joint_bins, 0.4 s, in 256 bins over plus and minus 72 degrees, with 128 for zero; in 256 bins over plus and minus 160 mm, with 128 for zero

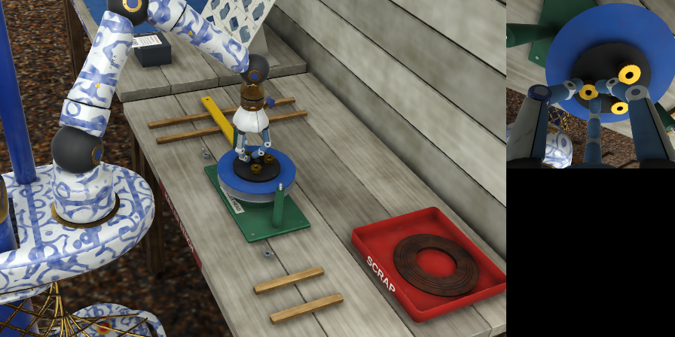R joints -46 34 -54 107 33 56 64, 497 40 134, 0 0 -100, 6 -100 0, 21, tips 0 -21 147, 14 8 145, -11 15 145. Torso joints 494. Base. Camera -39 -1127 1063, 34 72 -61, 92 -39 6

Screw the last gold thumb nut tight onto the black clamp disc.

128 128 128 128 128 128 132 9 128 128 128 131 129 129 128 127 128 128 128 128 128
